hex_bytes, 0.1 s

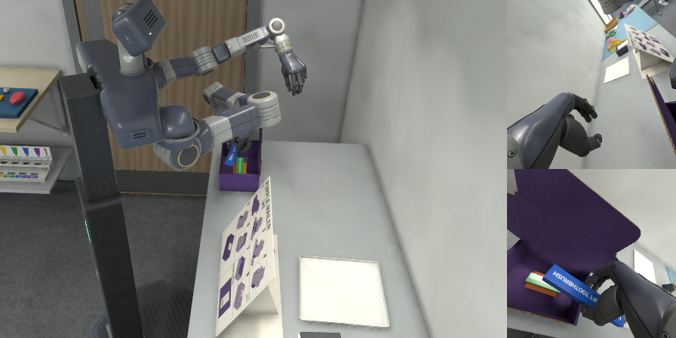R -27 1014 1493, -17 99 4, 97 17 -18, 28, tips 15 23 124, 24 66 126, 6 66 125, -10 42 56, -22 42 51. L 181 835 1629, 17 98 -11, -44 18 88, 29, tips 15 -25 124, 24 -69 125, 7 -69 125, -10 -40 66, -22 -40 59. Base. Camera 2001, 2 60 80, 100 -4 0

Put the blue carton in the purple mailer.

91081787F79B7E478DDCE800800800800800800800800800800800800800800800800800800800800800B2F800800800800800800800800800800800800800800800800800800
